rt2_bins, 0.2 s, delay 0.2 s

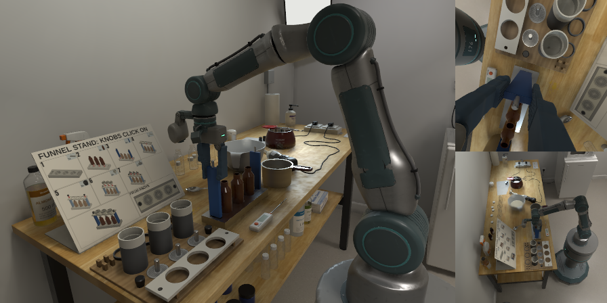R 519 -47 164, 0 0 -100, 100 -5 0, 39. Base. Camera 29 628 484, 50 -81 -29, -86 -52 -4

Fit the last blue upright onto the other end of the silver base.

0 128 128 126 128 128 128 255 128 128 128
